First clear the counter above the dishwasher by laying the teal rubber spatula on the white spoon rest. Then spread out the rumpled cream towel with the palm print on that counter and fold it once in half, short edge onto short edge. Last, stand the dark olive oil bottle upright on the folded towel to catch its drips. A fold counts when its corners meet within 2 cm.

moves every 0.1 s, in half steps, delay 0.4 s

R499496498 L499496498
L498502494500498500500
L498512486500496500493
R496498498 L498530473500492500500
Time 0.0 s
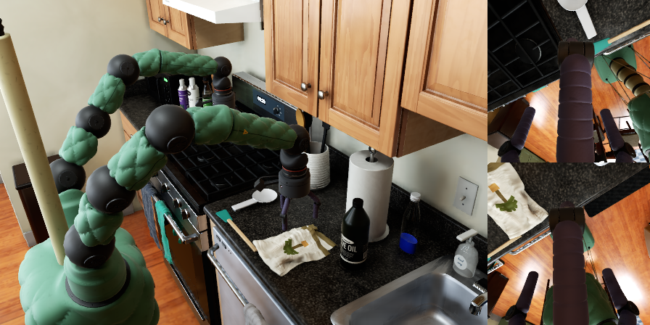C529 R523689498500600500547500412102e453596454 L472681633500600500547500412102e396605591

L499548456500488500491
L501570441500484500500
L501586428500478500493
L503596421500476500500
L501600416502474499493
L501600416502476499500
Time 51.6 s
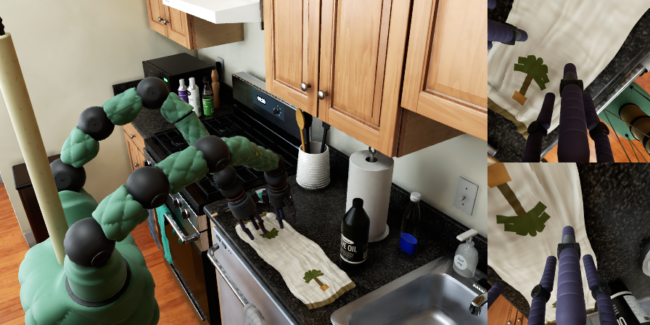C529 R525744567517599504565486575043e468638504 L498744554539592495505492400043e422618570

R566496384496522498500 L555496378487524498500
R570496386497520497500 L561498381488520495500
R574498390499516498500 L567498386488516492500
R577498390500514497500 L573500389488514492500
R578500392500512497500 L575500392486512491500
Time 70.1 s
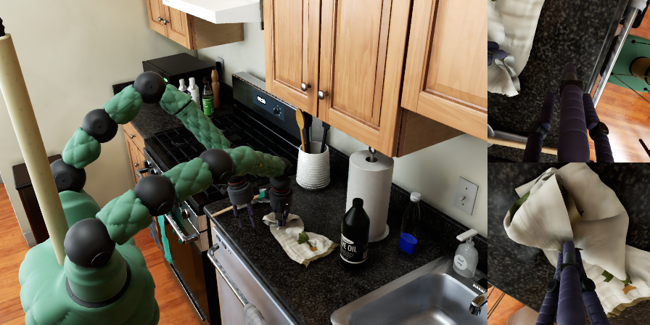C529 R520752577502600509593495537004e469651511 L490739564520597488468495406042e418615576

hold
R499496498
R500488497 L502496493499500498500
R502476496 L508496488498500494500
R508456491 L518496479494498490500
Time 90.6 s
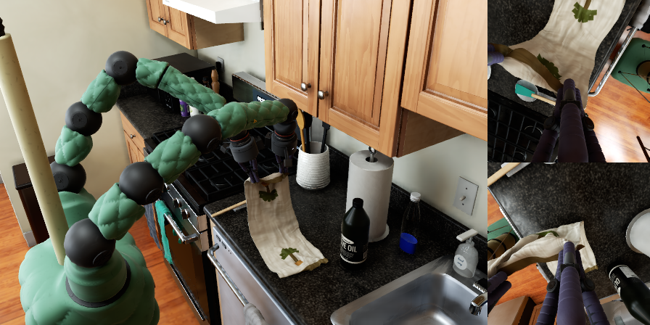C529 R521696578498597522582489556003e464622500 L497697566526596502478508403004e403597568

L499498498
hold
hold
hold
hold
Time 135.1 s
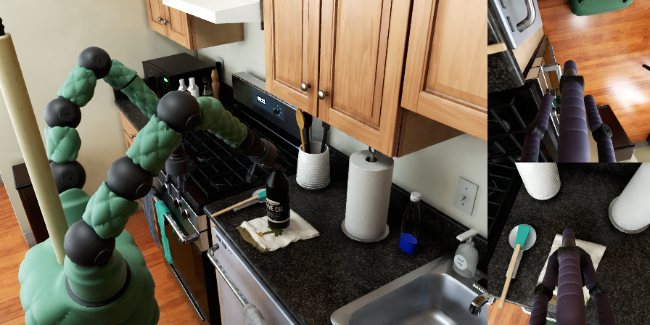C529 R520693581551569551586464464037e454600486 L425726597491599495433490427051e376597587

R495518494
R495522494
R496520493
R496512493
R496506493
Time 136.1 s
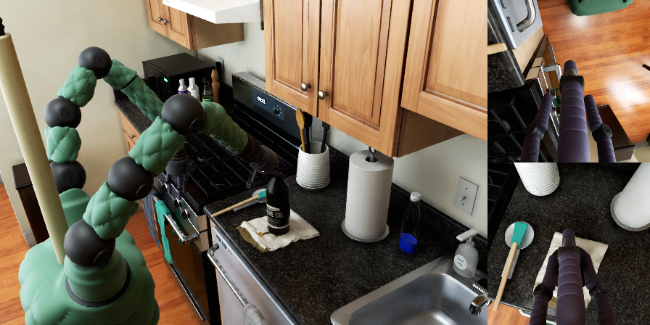C529 R519699581551569551586464464037e455603488 L425726597491599495433490427051e376597587

R497498497500500500540
hold
hold
R496498495
hold
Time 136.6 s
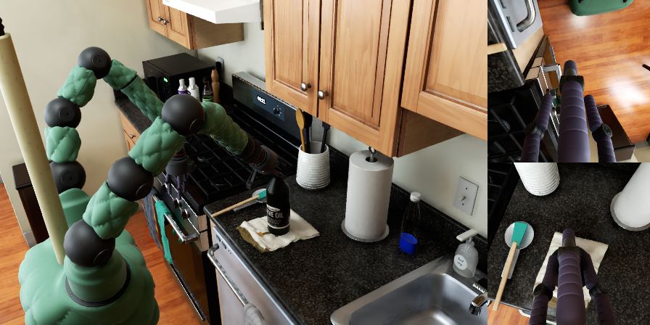C529 R520699581551569551586464463037e456603488 L425726597491599495433490427051e376597587

hold
hold
hold
R495496494
R491486489
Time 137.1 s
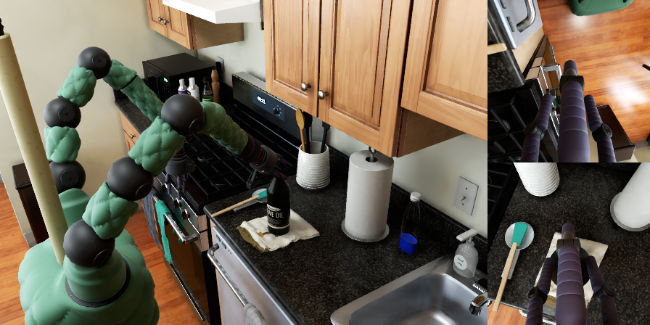C529 R519699581551569551586464463061e456603488 L425726596491599495433490427051e376597587

R482470479
R470452468
R458434455
R447420445
R444414442
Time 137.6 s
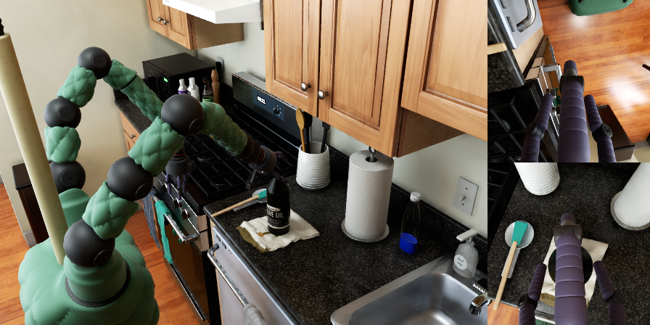C529 R519699580551569551586464464077e455603487 L425726597491599495433490427051e376597587

R446420447
R455434454
R468452467
R479470479
hold
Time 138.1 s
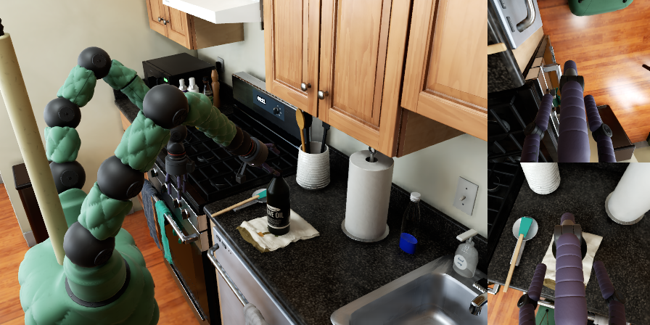C529 R511685572551569551586464463077e447592477 L425726596491599495433490427051e376597587

hold
hold
hold
hold
hold
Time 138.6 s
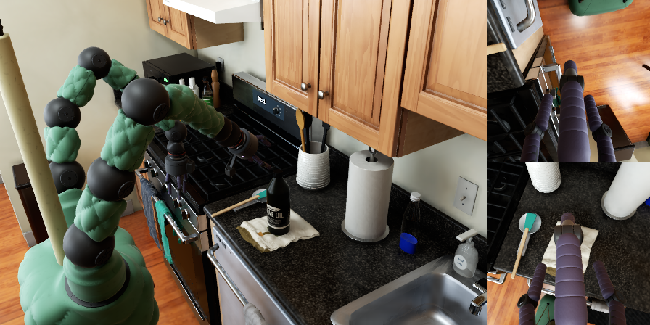C529 R504676565551569551586464464077e440586468 L425726596491599495433490427051e377597587

hold
hold
hold
hold
hold
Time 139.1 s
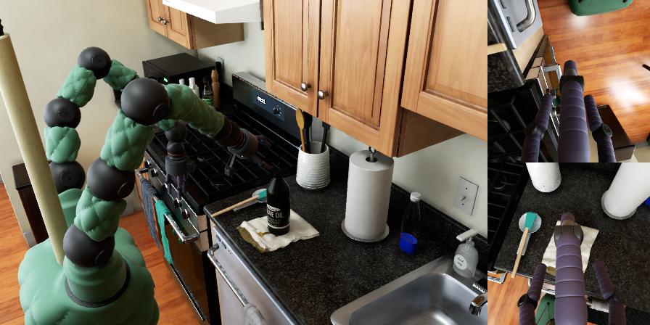C529 R504676565551569551586464464077e440586468 L425726596491599495433490427051e376597587

hold
hold
hold
hold
hold
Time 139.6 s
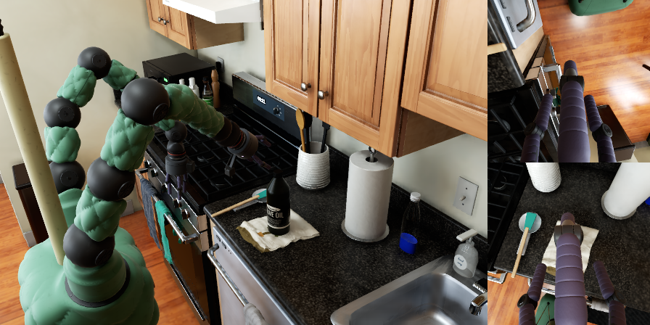C529 R504676565551569551586464464077e440586468 L425726596491599495433490427051e376597587

hold
hold
hold
hold
hold
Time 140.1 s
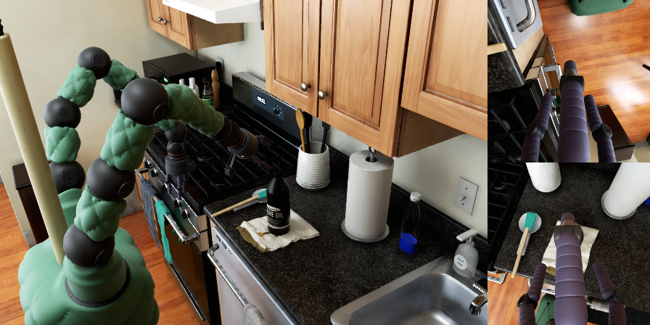C529 R504676565551569551586464464077e440586468 L425726596491599495433490427051e376597587

done
